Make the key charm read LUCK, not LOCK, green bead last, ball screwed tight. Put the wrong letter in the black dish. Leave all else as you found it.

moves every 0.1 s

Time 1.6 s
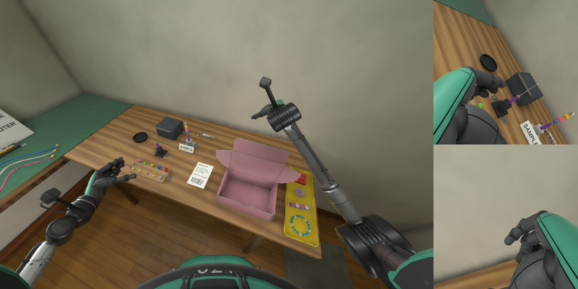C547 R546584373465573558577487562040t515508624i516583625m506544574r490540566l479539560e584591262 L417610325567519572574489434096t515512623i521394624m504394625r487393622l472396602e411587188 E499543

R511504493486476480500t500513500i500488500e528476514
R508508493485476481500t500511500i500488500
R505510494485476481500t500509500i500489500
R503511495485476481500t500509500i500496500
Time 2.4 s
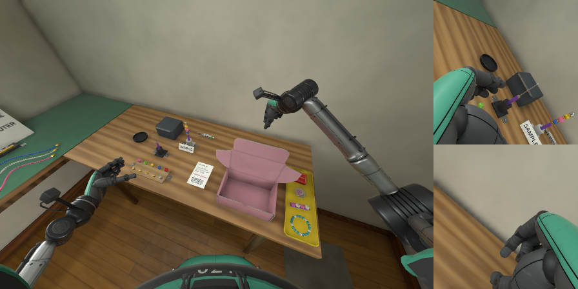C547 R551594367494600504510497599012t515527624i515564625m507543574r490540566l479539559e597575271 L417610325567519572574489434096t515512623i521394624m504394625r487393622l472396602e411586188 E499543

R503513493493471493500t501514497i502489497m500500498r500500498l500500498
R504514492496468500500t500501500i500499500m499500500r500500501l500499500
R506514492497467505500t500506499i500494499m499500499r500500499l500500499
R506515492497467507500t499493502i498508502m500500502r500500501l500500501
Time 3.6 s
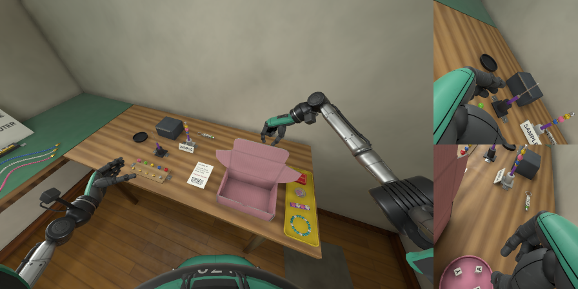C547 R556611358490598481411500545012t515528625i515565625m506543575r490540566l479539559e597572274 L417610325567519572574489434096t515512623i521394624m504394625r487393622l472396602e411586188 E499543

hold
R500501498
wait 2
R501502497
hold
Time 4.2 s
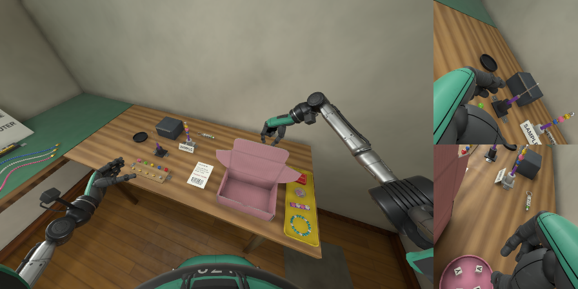C547 R556611358491598481411500545012t515528625i515565625m506543575r490540566l479539559e597572274 L417610325567519572574489434096t515512623i521394624m504394625r487393622l472396602e411586188 E499543

hold
R500502498501499500500
R502510498504493500500
R504520498507485499500
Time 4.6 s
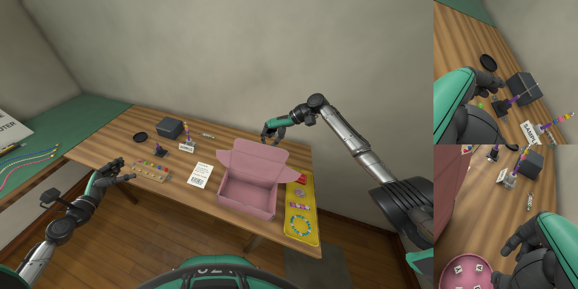C547 R556613358491598483409499541012t515528625i515565625m506543575r490540566l479539559e597572274 L417610325567519572574489434096t515512623i521394624m504394625r487393622l472396602e411586188 E499543

R506525498510478499500
R506526498512474499500
R505526497513472499500
R504526497514472499500
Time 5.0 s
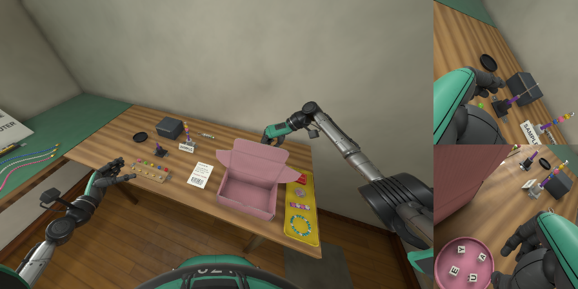C547 R559624359496600497400496506012t515528625i515565625m506543575r490540566l479539559e593573277 L417610325567519572574489434096t515512623i521394624m504394625r487393622l472396602e411586188 E499543

R505528497514472499500
R504531496513474499500
R502530496508484499500
R501525496503494499500
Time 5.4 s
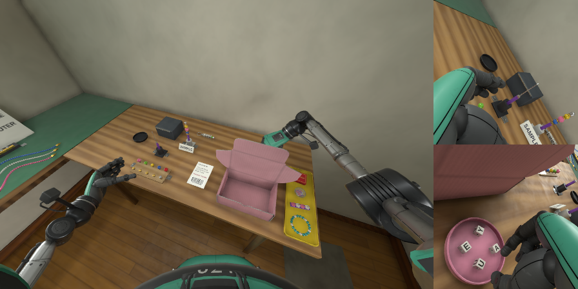C547 R561636359496599512404499472012t515528625i515565625m506543575r490540566l479539559e588573280 L417610325567519572574489434096t515512623i521394624m504394625r487393622l472396602e411586188 E499543

R500514496
R500504496501500500500
hold
hold
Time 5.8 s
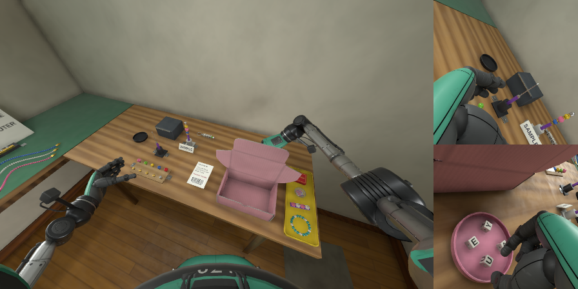C547 R561640359496599513404500470012t515528625i515565625m506543575r490540566l479539559e586574280 L417610325567519572574489434096t515512623i521394624m504394625r487393622l472396602e411586188 E499543

R499499496
hold
R497503495
R494511494
R493516494
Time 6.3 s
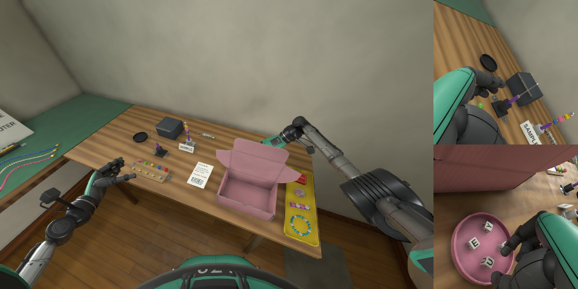C547 R560642359496599513404500471012t515528625i515565625m506543575r490540566l479539559e585574280 L417610325567519572574489434096t515512623i521394624m504394625r487393622l472396602e411586188 E499543

R495516494
R498512494
R498509495
R499505495
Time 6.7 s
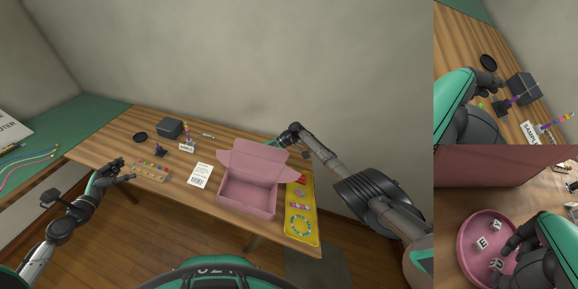C547 R559648358496599513404500471012t515528625i515565625m506543575r490540566l479539559e582575281 L417610325567519572574489434096t515512623i521394624m504394625r487393622l472396602e411586188 E499543

hold
hold
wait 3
R499497496
hold
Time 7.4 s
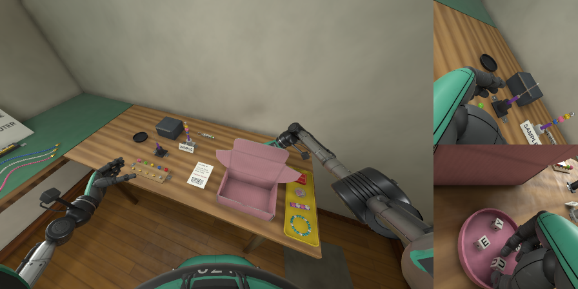C547 R559649358496599513404500471012t515528625i515565625m506543575r490540566l479539559e582575281 L417610325567519572574489434096t515512623i521394624m504394625r487393622l472396602e411586188 E499543

hold
hold
Rt500506500i500496500
hold
Rt500506500i500496500
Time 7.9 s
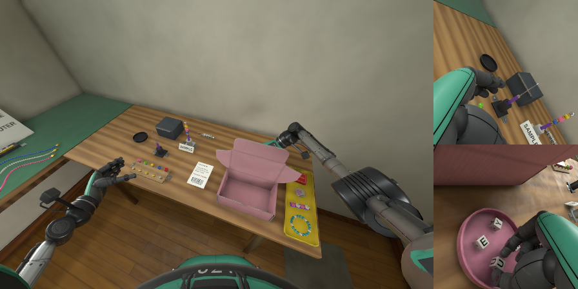C547 R559649358496599513404500471006t515532625i515563625m506543575r490540566l479539559e582575281 L417610325567519572574489434096t515512623i521394624m504394625r487393622l472396602e411586188 E499543

Rt500505500i500496500
Rt500505500i500496500
Rt500502499i500499499
Rt501506498i501495498m500500498r500500499l500500499
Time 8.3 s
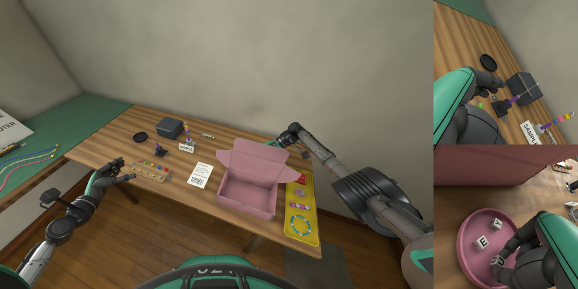C547 R558649358496599513404500471002t515535625i515561626m506543575r490540566l479539559e582575281 L417610325567519572574489434096t515512623i521394624m504394625r487393622l472396602e411586188 E499543

Rt501507497i501493498m500500497r500500497l501500497
Rm500500497
Rm500500497r500500497l501500497
Rm500500497r500500497l500500498
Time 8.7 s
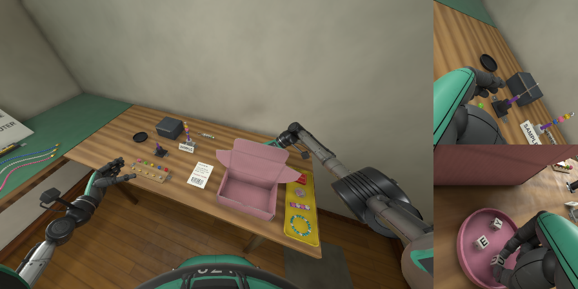C547 R559649358496599513404500471001t515535624i516560625m507544571r490540563l479539556e582575281 L417610325567519572574489434096t515512623i521394624m504394625r487393622l472396602e411586188 E499543

Rm500500497l500500498
Rm500500497r500500497l500500498
Lm500501500
Rm500500497r500501498l500501498 Li498500500m500515500r500508501l500502501
Li496500500m500547485r500538496l502520507
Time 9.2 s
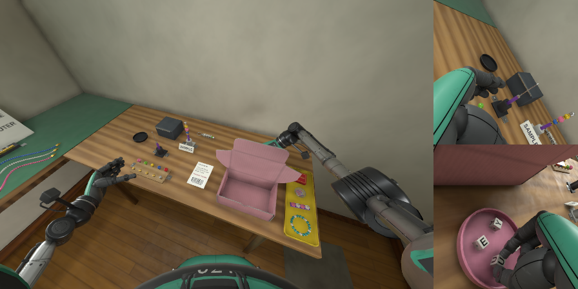C547 R559649358496599513404500471002t515535624i516560625m507544567r491540559l479540553e582575281 L417610325567519572574489434096t515512623i521394624m504398625r487395622l472396603e411586188 E499543

Li495500500m501555465r502563471l505551498
Rm500501498r499501499l500501499 Lm502540454r502553451l507561471
Li498500500m502517465r502525452l505540452
Ll502513463
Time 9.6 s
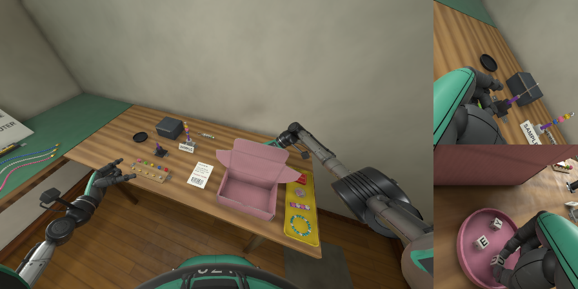C547 R559649358496599513404500471002t515535624i516560625m507545564r490541558l478541552e582575281 L417610325567519572574489434072t515512623i516396624m506455580r489460576l479462577e411586188 E499543

Lr501500491l500499485
Ll501500498
R500497495 L502499502500502503500t500495501i500505501r500500499l500500497
R500494495 L507495511499503509500t500489501i500511501l500500497
